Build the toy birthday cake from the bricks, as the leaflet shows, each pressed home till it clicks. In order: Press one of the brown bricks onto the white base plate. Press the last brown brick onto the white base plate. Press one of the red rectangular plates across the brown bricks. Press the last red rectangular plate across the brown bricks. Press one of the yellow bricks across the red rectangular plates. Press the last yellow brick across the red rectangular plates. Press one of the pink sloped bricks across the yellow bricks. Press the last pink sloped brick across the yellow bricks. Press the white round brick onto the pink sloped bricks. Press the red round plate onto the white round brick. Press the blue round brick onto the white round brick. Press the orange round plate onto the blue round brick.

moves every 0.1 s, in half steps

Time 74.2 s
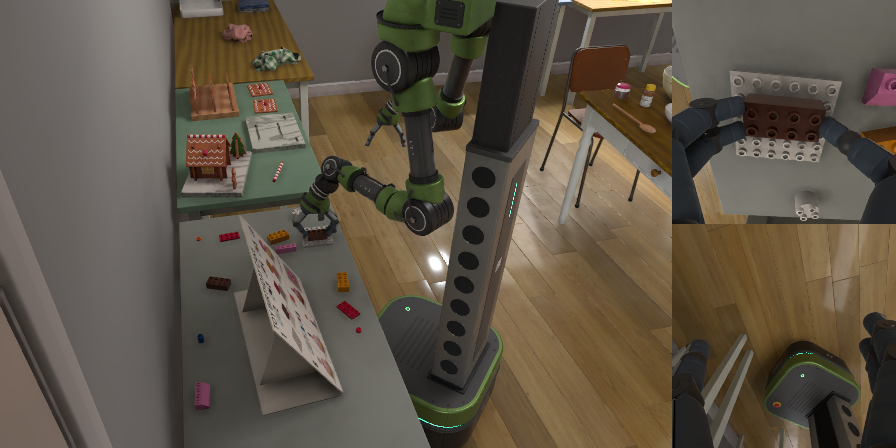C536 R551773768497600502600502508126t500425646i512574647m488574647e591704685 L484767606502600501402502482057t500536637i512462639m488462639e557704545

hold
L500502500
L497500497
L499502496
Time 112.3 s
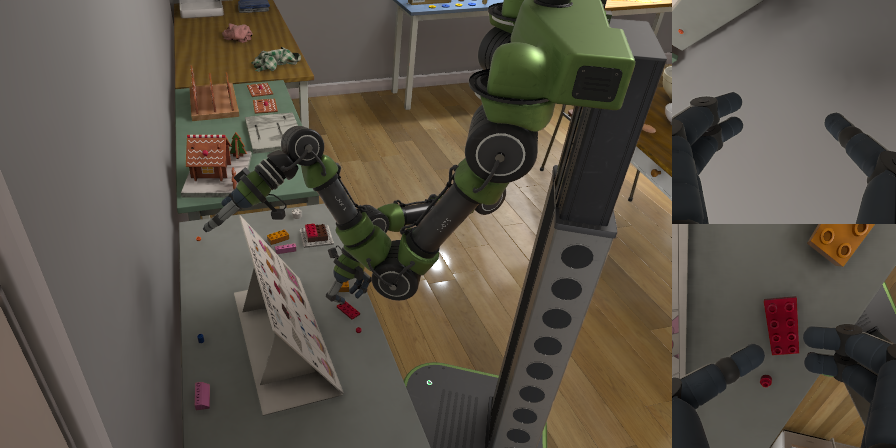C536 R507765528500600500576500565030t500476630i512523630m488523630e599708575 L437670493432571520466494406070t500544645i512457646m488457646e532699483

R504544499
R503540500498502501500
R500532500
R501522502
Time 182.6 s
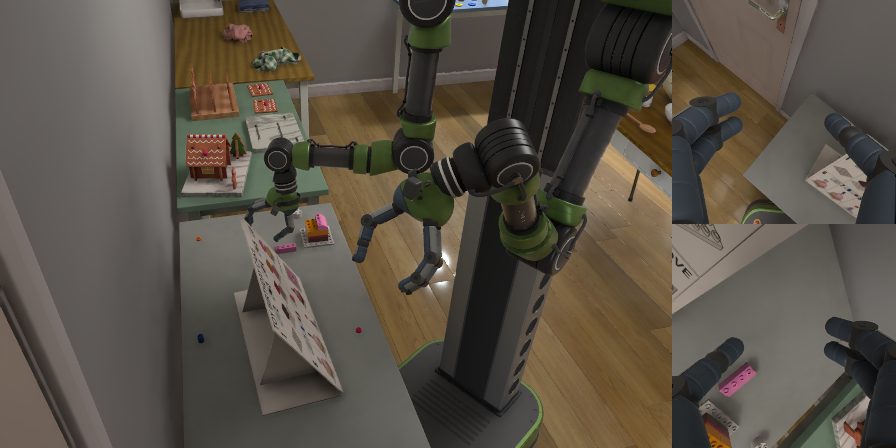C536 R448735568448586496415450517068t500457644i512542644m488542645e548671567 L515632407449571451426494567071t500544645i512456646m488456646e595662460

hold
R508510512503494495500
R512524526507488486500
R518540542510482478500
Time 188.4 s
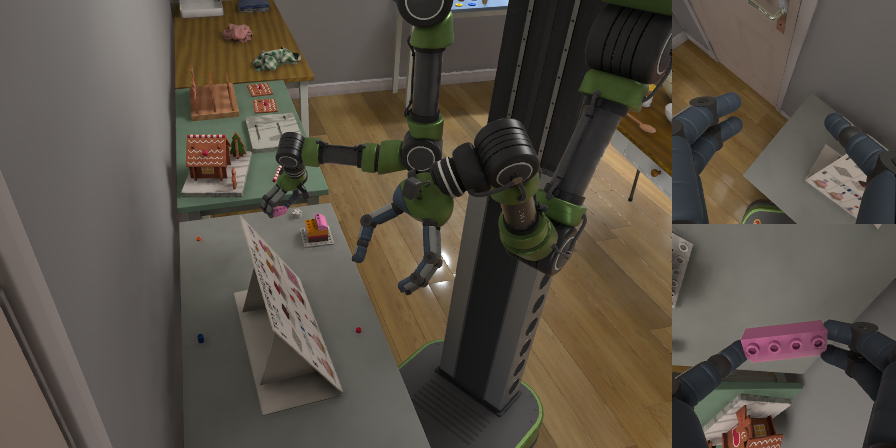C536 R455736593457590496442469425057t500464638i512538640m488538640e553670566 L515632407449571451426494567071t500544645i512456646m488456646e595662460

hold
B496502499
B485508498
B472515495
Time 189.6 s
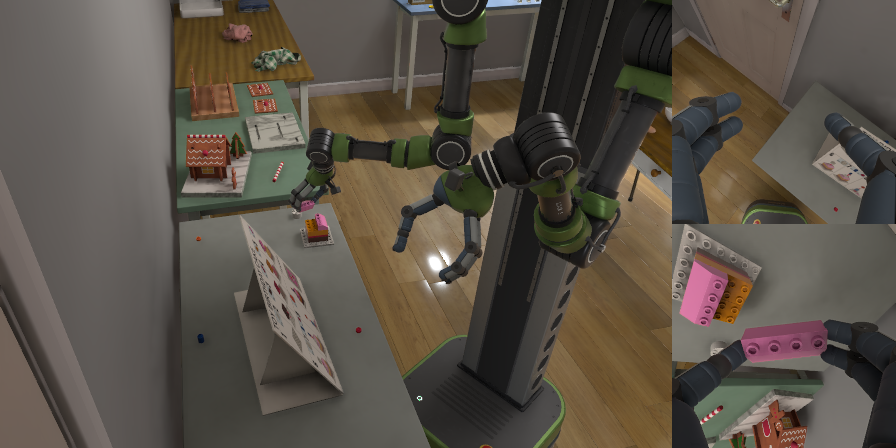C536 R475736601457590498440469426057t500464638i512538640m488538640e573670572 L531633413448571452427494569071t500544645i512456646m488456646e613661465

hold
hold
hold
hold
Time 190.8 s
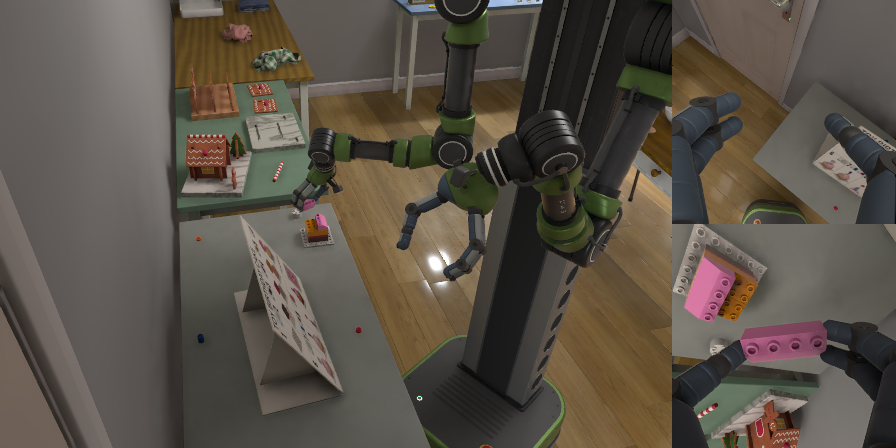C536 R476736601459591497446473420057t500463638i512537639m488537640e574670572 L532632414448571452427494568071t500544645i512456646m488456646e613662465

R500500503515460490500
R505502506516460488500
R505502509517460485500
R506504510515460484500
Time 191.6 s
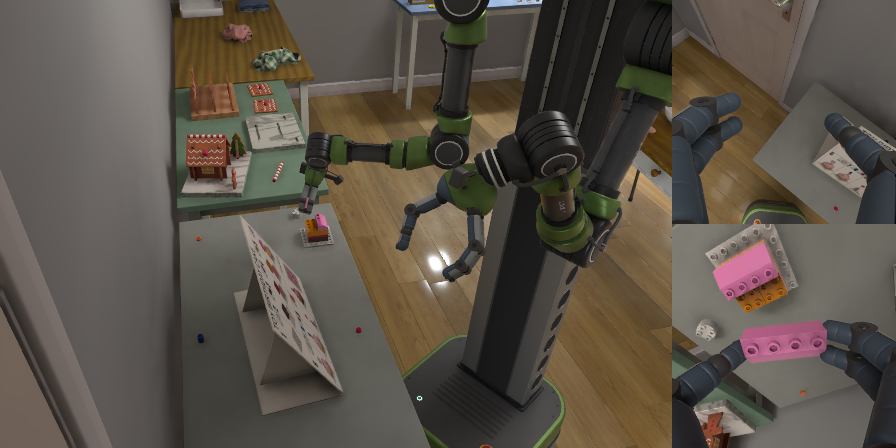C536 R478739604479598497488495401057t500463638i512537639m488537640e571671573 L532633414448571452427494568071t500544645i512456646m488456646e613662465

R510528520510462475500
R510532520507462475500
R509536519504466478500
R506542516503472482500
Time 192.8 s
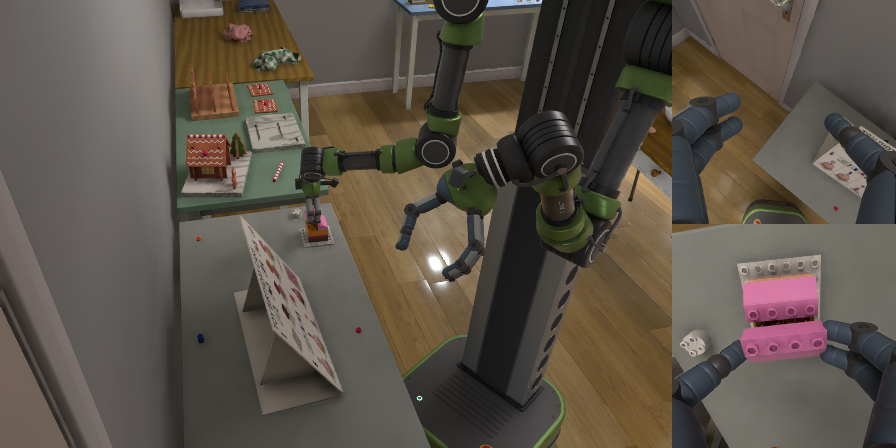C536 R480752609500600500518500402057t500463638i512537639m488537640e564671574 L532632414448571452427494568071t500544645i512456646m488456646e613662465

R501500502
R500510500497502500500
R498520501496502501500
R501526502496502501500
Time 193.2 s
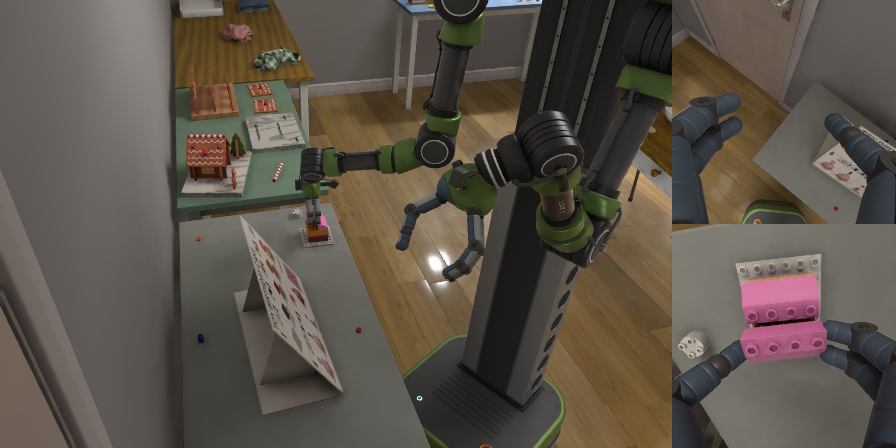C536 R480753609500600499517499402057t500463638i512537639m488537640e563670574 L532632414448571452427494568071t500544645i512456646m488456646e613662465

R504526502
R504520502
R504512502
R506506500
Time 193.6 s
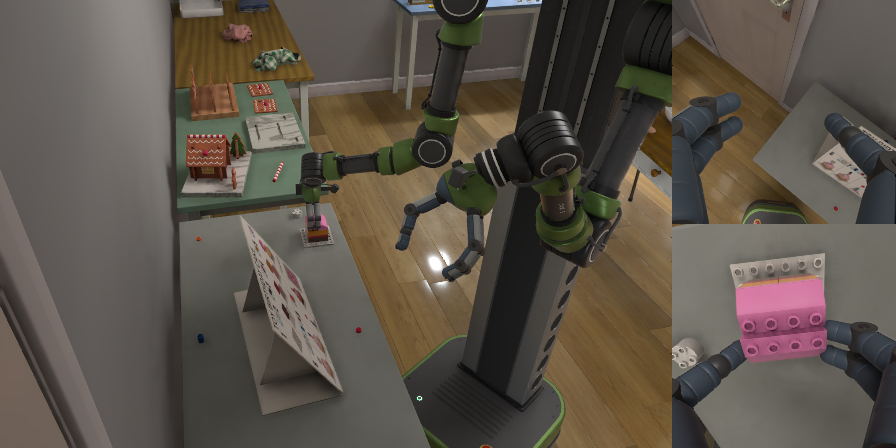C536 R480757609500600498517498401057t500463638i512537639m488537640e562670575 L532632414448571452427494568071t500544645i512456646m488456646e613662465

hold
R503502500
R500500503
R500502503
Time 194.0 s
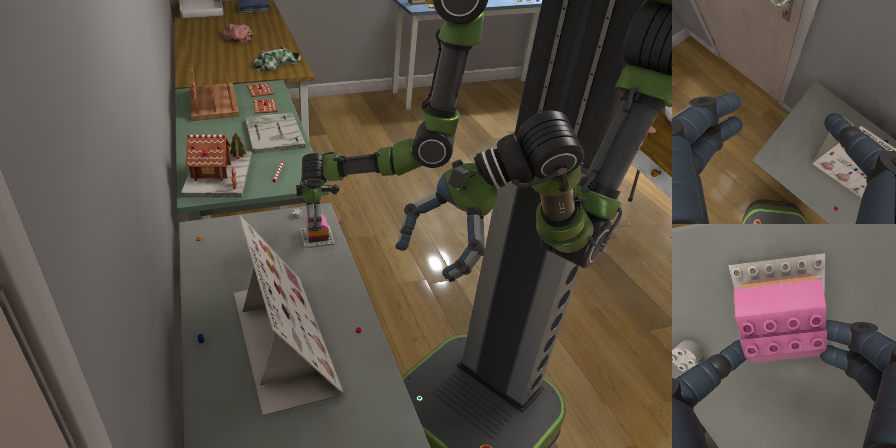C536 R480758609500600498517498401057t500463638i512537639m488537640e562670575 L532632414448571452427494568071t500544645i512456646m488456646e613662465

R500504500
R502512499
R502522499
R502530499
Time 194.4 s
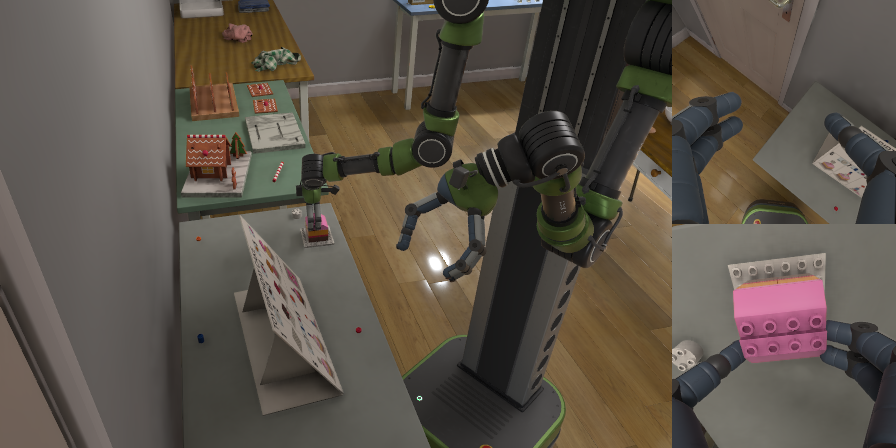C536 R480758609499600498517498401057t500463638i512537639m488537639e561670575 L532632414448571452427493568071t500544645i512456646m488456646e613662465

R502536499
R502532499t500528490i500478495m500478495
R503528500
R503512500
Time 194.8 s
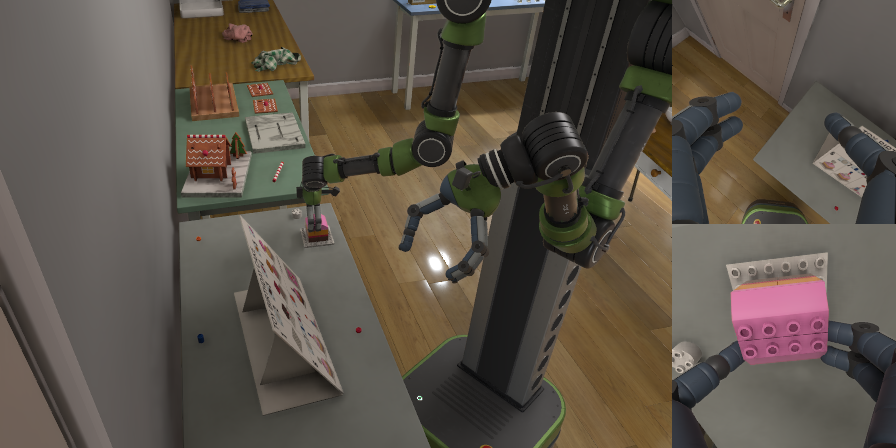C536 R480759609499600498517498402057t500463636i512537638m488537638e560670575 L533633413448571452427493569071t500544645i512456646m488456646e613661465

R503496500
R503494500
hold
R503496500
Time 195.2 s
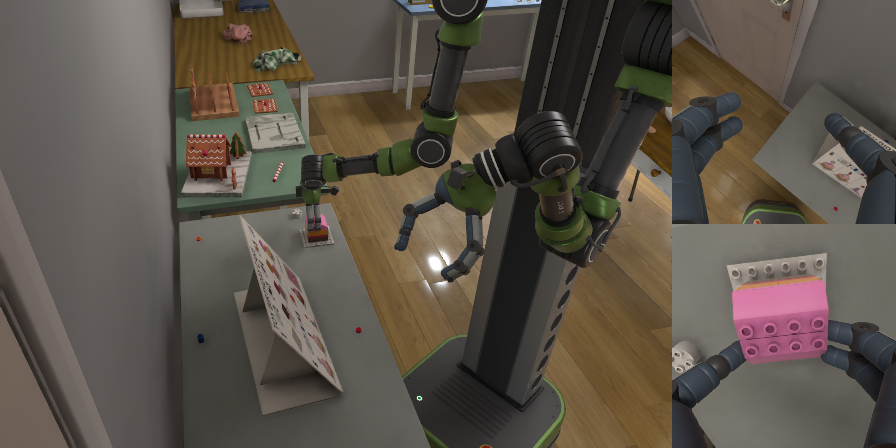C536 R480759609500600497517497402057t500464637i512538639m488538639e561671575 L531633414448571452427494568071t500544645i512456646m488456646e613662465

hold
hold
hold
hold
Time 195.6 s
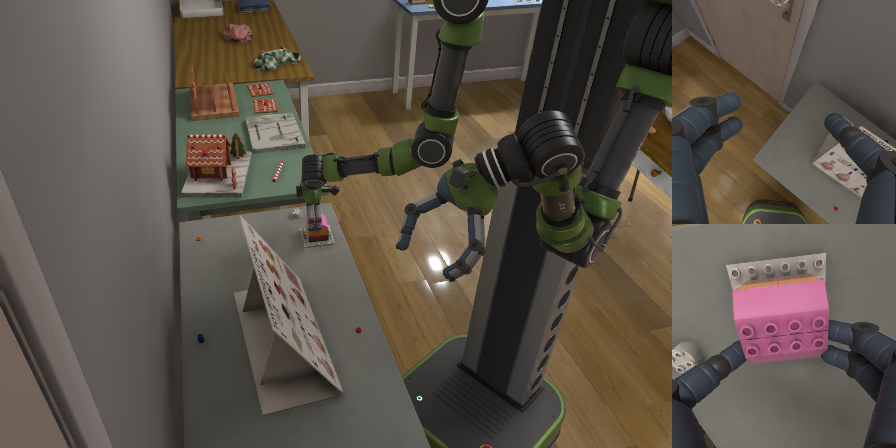C536 R480759609499600497517498401057t500464637i512538639m488538639e561670575 L532632414448571452427494568071t500544645i512456646m488456646e613662465

hold
Rt500514497i500488498m500488498
R503500500t500501500i500499500m500499500
R503498500t500499502i500501502m500501502
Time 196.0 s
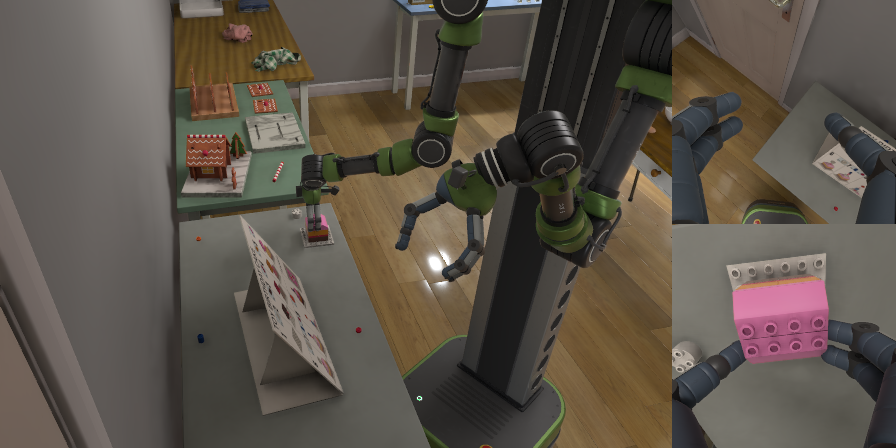C536 R480759609500600497517498402058t500463637i512538639m488539639e561670575 L532632414448571452427494568071t500544645i512456646m488456646e613662465

R503492500t500498504i500503504m500503504
R503476500t500497506i500502506m500502506
R503462500t500497506i500503506m500503506
R500466500i500501503m500501503
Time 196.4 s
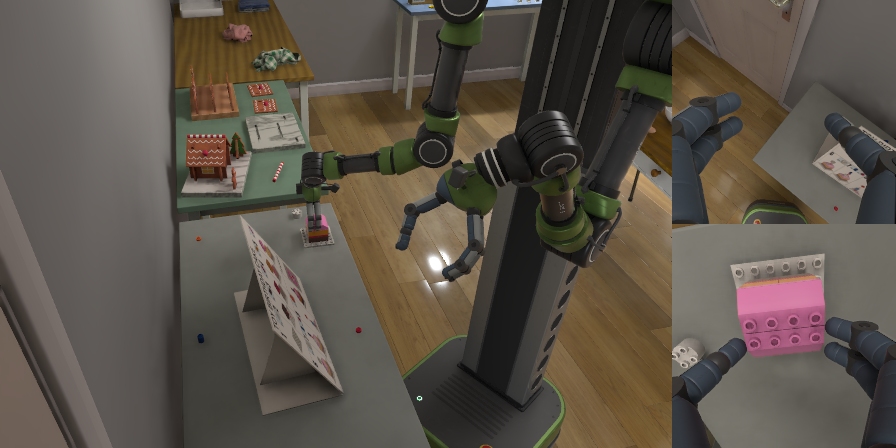C536 R480757609500600498517498402065t500460642i512542644m488542644e563670574 L532632414448571452427494568071t500544645i512456646m488456646e613662465

Rt500498502i500501501m500501501
Rt500498501
R503498500
hold
R501496504t500503495i500496494m500496494
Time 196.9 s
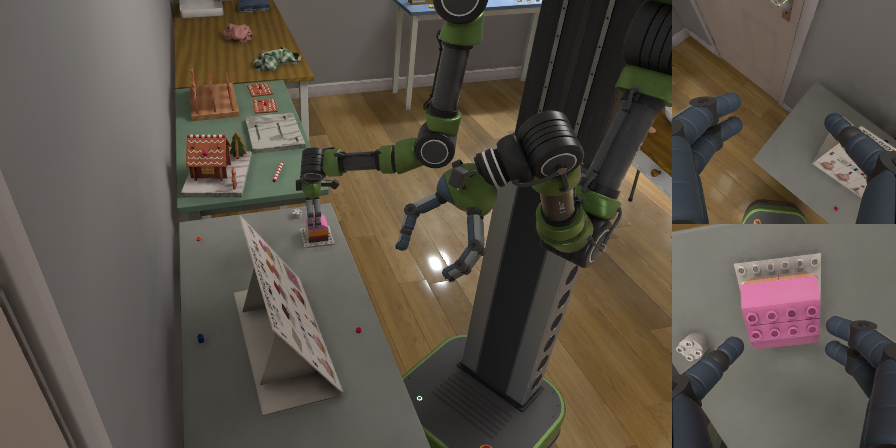C536 R480753609500600498517498401070t500456645i512543646m488543646e563671574 L532632414448571452427494568071t500544645i512456646m488456646e613662465

R496484520500496500500t500511484i500488484m500488484
R487472540498490501500t500511485
R477464571498482501500t500510489i500490490m500490490
R468464594498474501500t500510496i500491497m500491497
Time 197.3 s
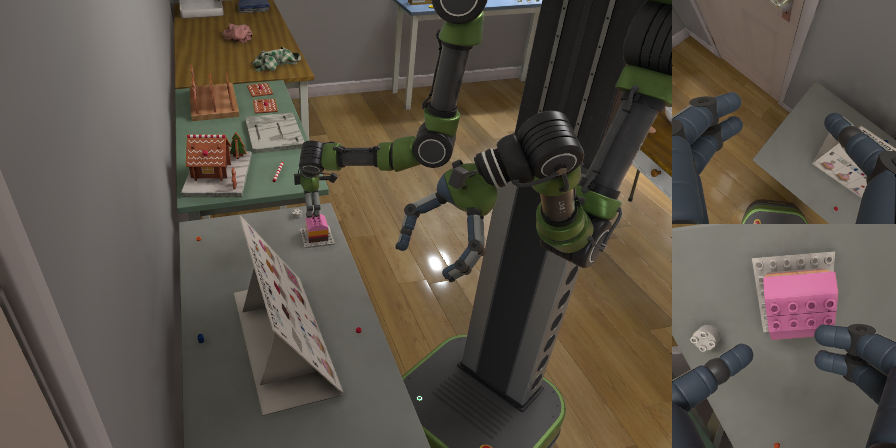C536 R479750613500600497521497402047t500467631i512531632m488531632e562670575 L532632414448571452427494568071t500544645i512456646m488456646e613662465

R462480611498470501500t500505497i500496498m500496498
R460502612501468502500t500502500i500497500m500498500
R461532595504468502500t500504499i500497499m500497499
R467552572506468500500t500512495i500491497m500491497
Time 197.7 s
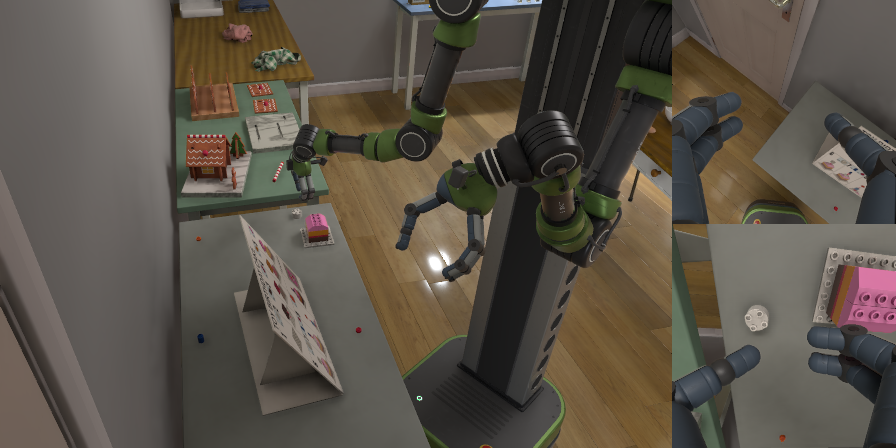C536 R471749634500600497540497408035t500474629i512525630m488526630e552669581 L532632414448571452427494569071t500544645i512456646m488456646e613662465

R477562541506474500500t500502500i500499500m500499500
R486556518506482500500t500508497i500493498m500493498
R494536502504490502500t500495503i500503502m500502502
R499516498i500502502
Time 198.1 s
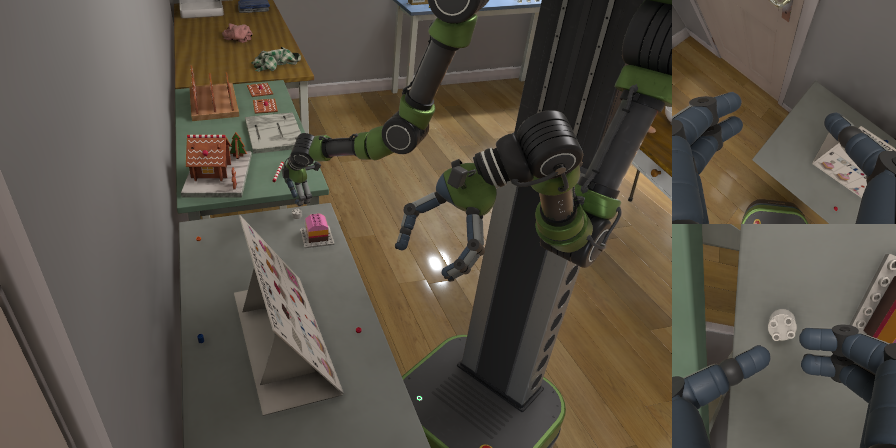C536 R467759639500600499551499414021t500481626i512519629m488520629e545667586 L532632414448571452427494569071t500544645i512456646m488456646e613662465

R502504499501498502500t500495503
R503500500
hold
R501500502500498500500
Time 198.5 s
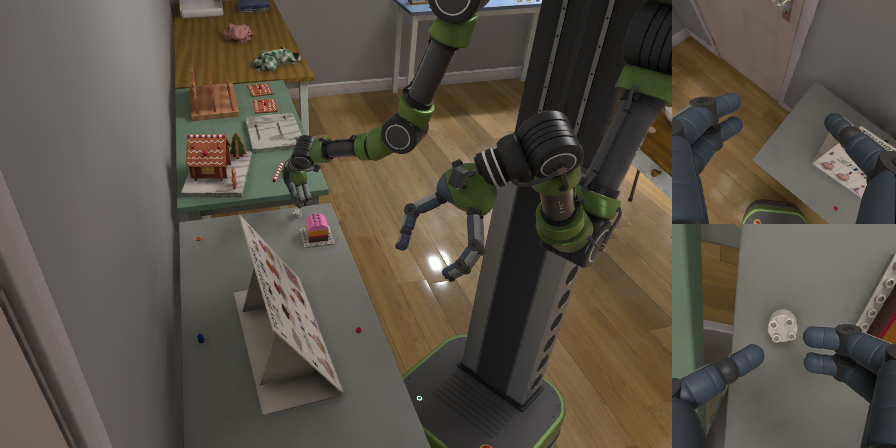C536 R467760639500600500552500415029t500476629i512523631m488523630e544667586 L532632414448571452427494568071t500544645i512456646m488456646e613662465

R500516500500492500500
R500532500500486500500
R502540499500488500500
R502538499
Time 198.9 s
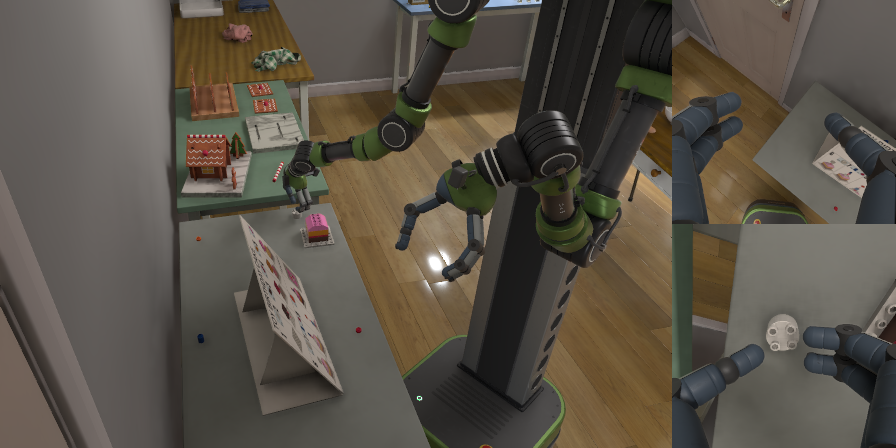C536 R467765639500600500557500418029t500476629i512523631m488523630e542666588 L532632414448571452427494569071t500544645i512456646m488456646e613662465

R502530499
R502522499
hold
hold
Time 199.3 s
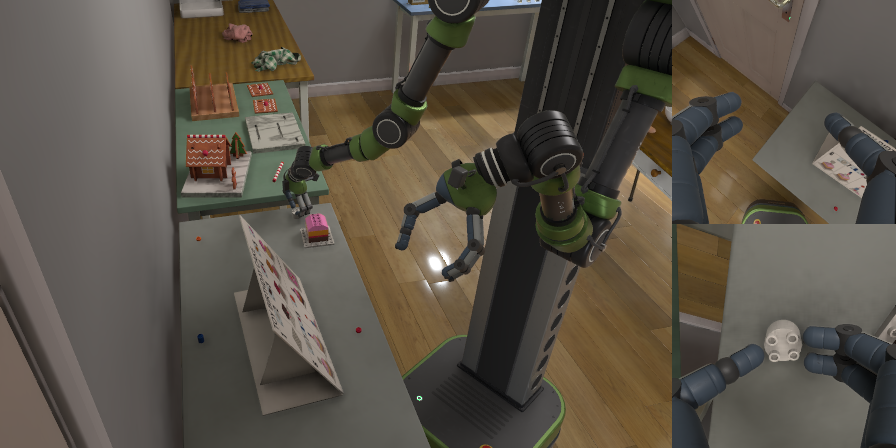C536 R466769639500600500558500418029t500476629i512523631m488523630e539665589 L532632414448571452427494569071t500544645i512456646m488456646e613662465

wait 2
Rt500505500i500495500m500495500
hold
Rt500505500i500495500
Rt500505500i500495500m500495500
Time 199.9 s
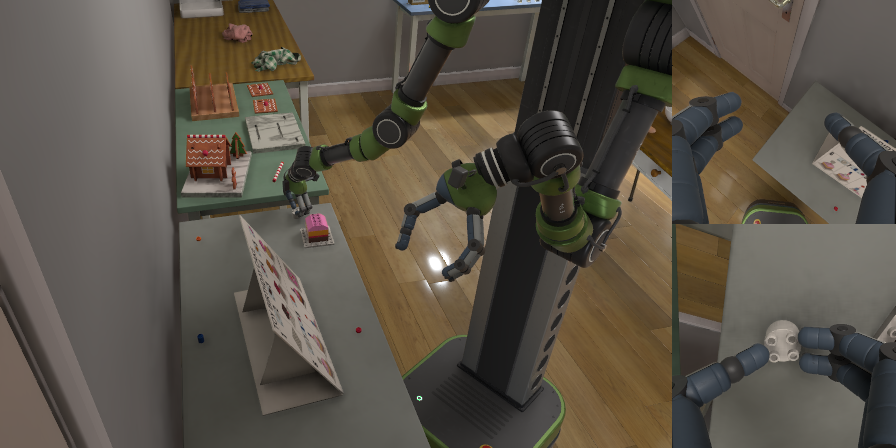C536 R467769639500600500558500418021t500481629i512518631m488518630e539665589 L532632414448571452427494568071t500544645i512456646m488456646e613662465

R503498500t500505500i500495500m500495500
Rt500505500i500495500
Rt500505500i500495500m500495500
Rt500504497i500496497m500497498
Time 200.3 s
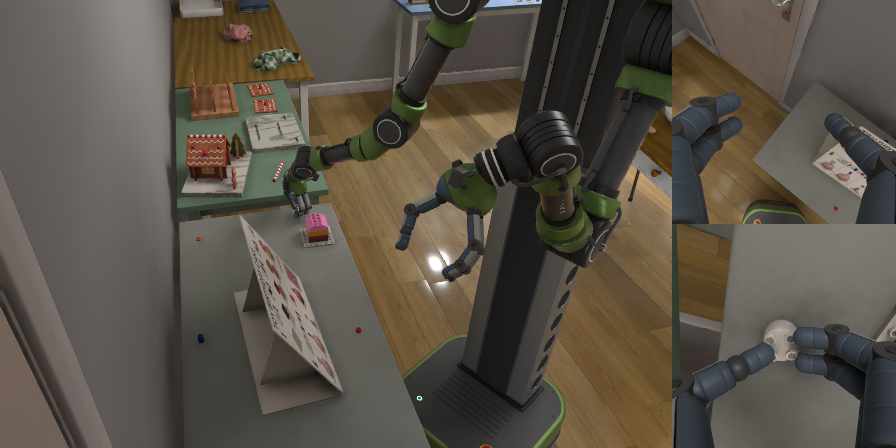C536 R467769639500600500558500418014t500484630i512515632m488515631e539665589 L532632414448571452427494568071t500544645i512456646m488456646e613662465

Rt500512492i500490494m500491495
Rt500519485i500485490m500486491
R503492500t500521484i500483490m500484491
R503478500
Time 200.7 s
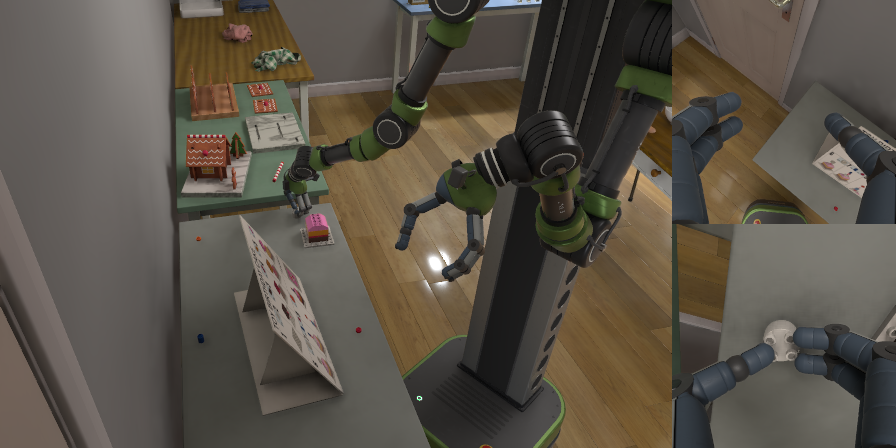C536 R467769639500600500558500418014t500484630i512515631m488515631e539665589 L532632414448571452427494568071t500544645i512456646m488456646e613662465

R503456497
R506432492501504502500
R516418478501510502500
R528414459500520503500
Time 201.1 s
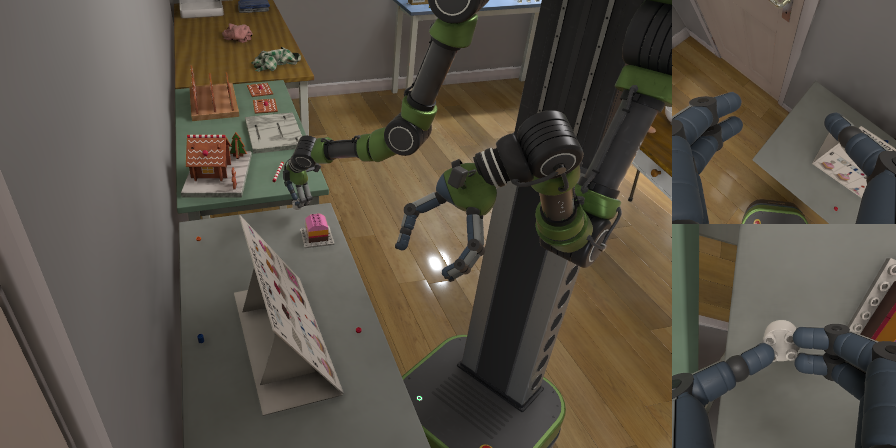C536 R467759638500600500556501417014t500484630i512515631m488515631e546668585 L532632414448571452427494568071t500544645i512456646m488456646e613662465

R539424439498528501500
R549440422500534500500
R553454411500536500500
R557464407499538498500
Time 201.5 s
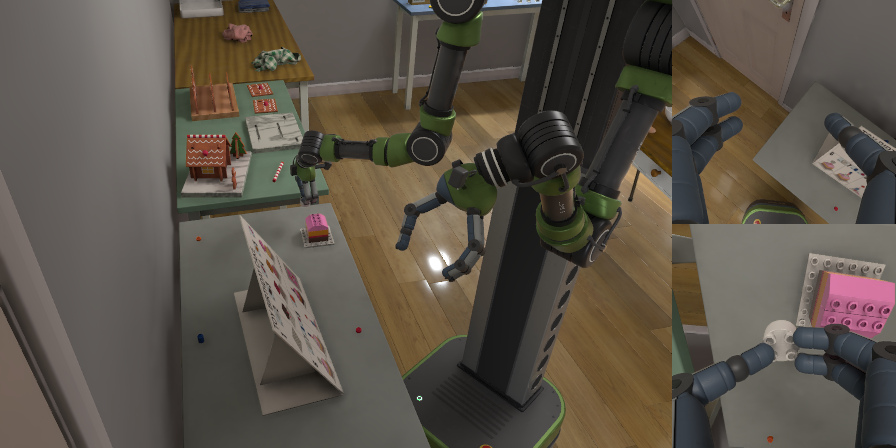C536 R476747623499600501537501407014t500484630i512515631m488515631e560670577 L532632414448571452427494568071t500544645i512456646m488456646e613662465

R555474412499536498500
R549490422499532498500
R536506441499524498500
R520520469
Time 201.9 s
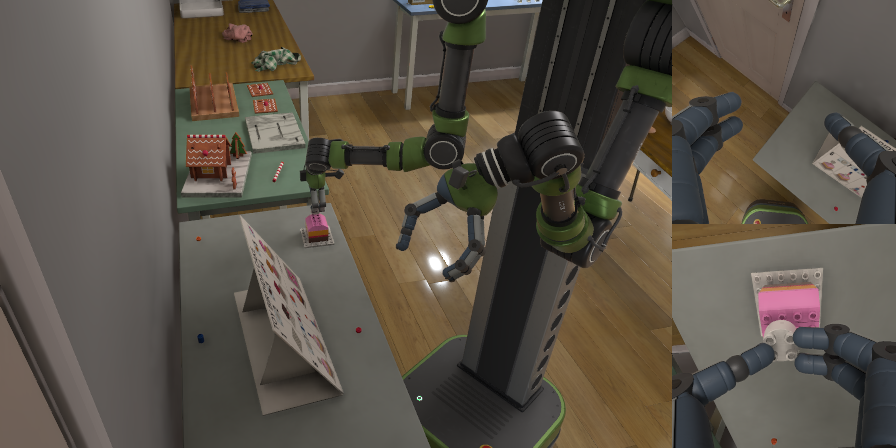C536 R484746610499600500520500402014t500484630i512515631m488515631e569671573 L532632414448571452427494568071t500544645i512456646m488456646e613662465

R508522488
hold
hold
hold
hold
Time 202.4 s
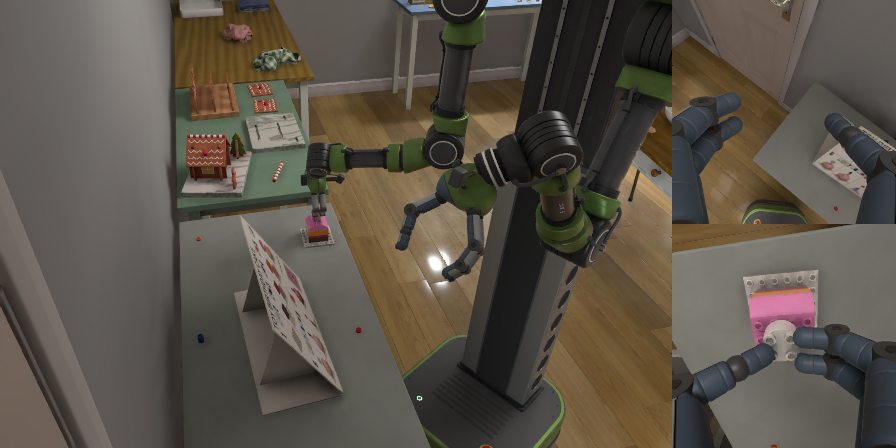C536 R484748610500600500519500402014t500484630i512515631m488515631e569671573 L532632414448571452427494568071t500544645i512456646m488456646e613662465

R502506499499500498500
R500512497500500497500
R500514497
R500510500
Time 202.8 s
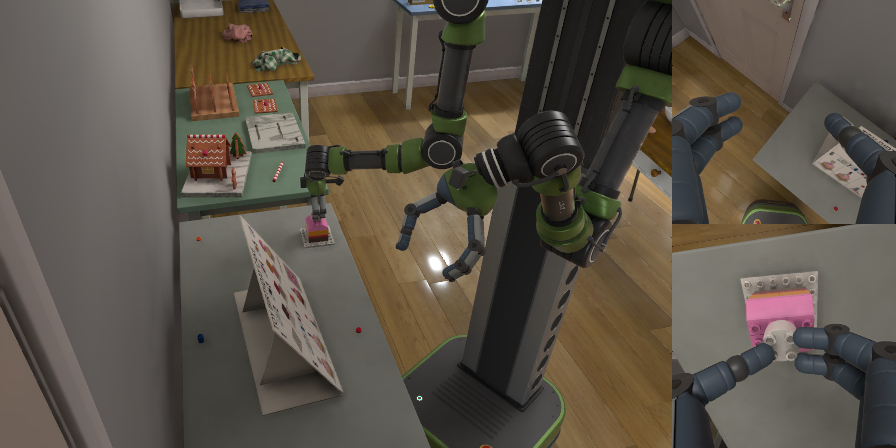C536 R484750609501600500519500402014t500484630i512515631m488515631e568671573 L532632414448571452427494568071t500544645i512456646m488456646e613662465

R500506500
hold
hold
R506502500
R504502502
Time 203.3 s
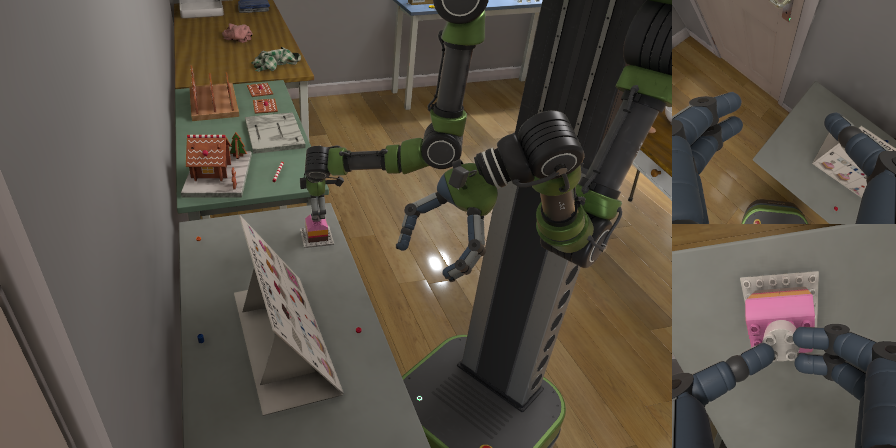C536 R484751609501600500519500402014t500484630i512515631m488515631e567671573 L532632414448571452427494568071t500544645i512456646m488456646e613662465

R503504503
R501510502
R503518500
R503524500
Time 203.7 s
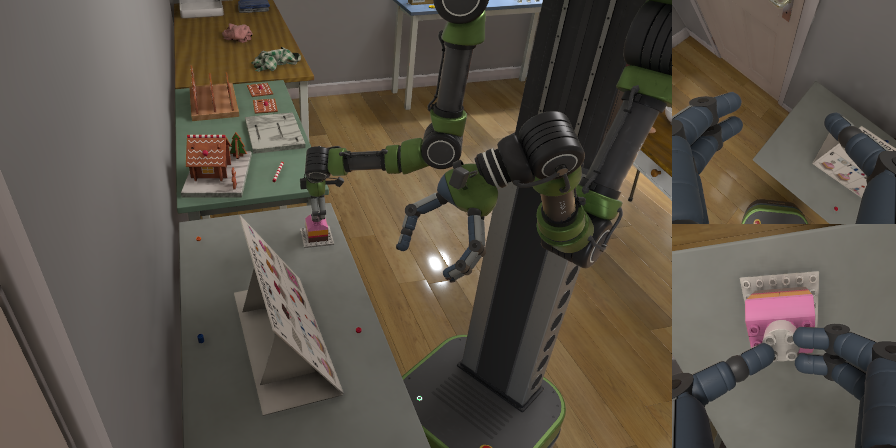C536 R484752609501600500519500402014t500484629i512515631m488515631e567671573 L532633414448571452427493568071t500544645i512456646m488456646e613662465

R503526500
R503526500
R503524500
R503512500
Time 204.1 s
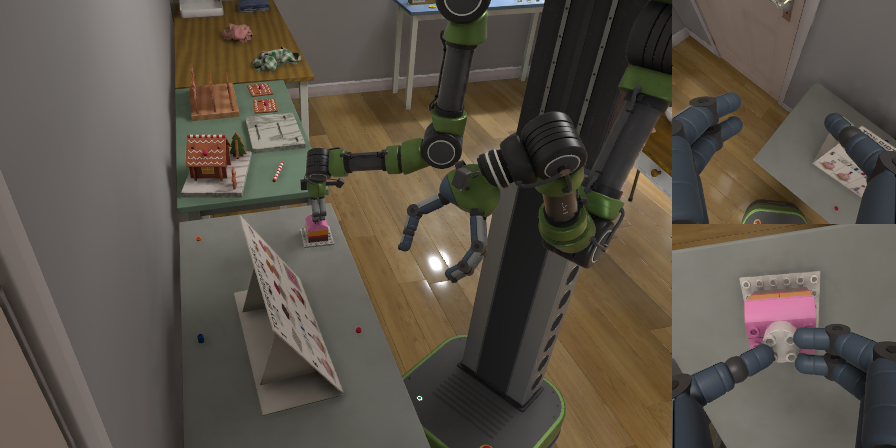C536 R484752609500600501519501402015t500484628i512516630m488515630e566670574 L533633413448571452427493568071t500544645i512456646m488456646e613662465

R503500500
R503496500
hold
hold
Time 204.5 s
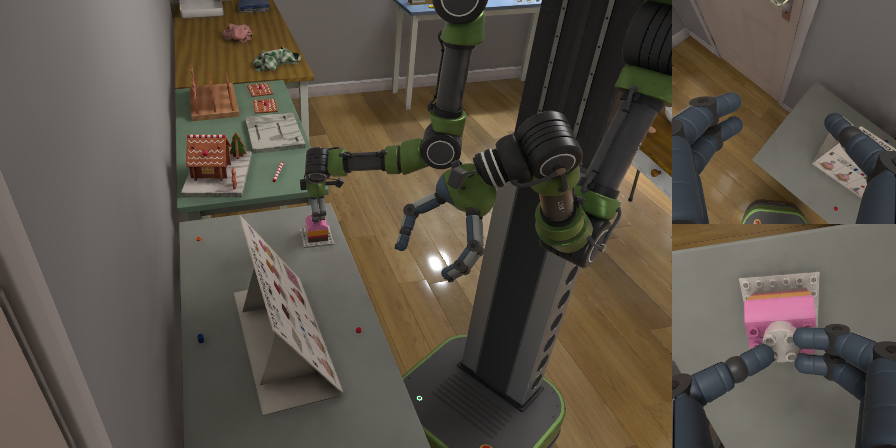C536 R484752609501600500519500402014t500484628i512515631m488515630e567671573 L531633414448571452427494568071t500544645i512456646m488456646e613662465

hold
hold
hold
hold
R500500500t500516490i500486493m500487493
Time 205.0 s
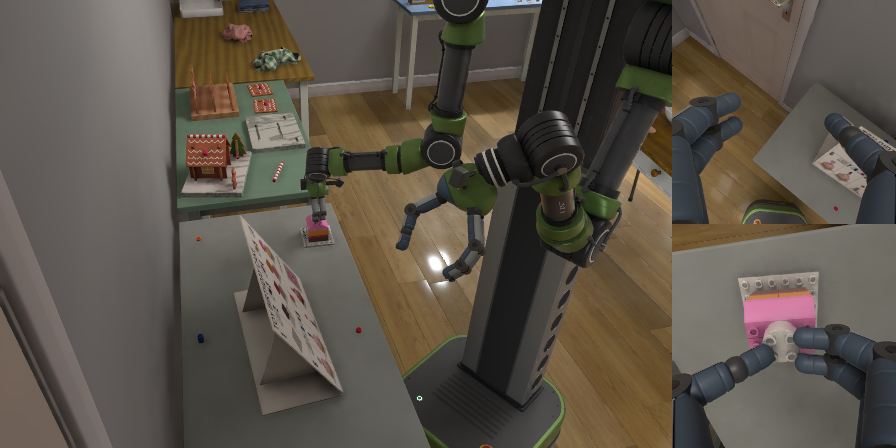C536 R484752609501600500519500402014t500484628i512515631m488515630e567671573 L532632414448571452427494568071t500544645i512456646m488456646e613662465

Rt500506497i500495498m500495498
R501498502t500499500i500501500m500501500
R501492502t500498500i500503500m500503500
R501476502t500497500i500504500m500504500
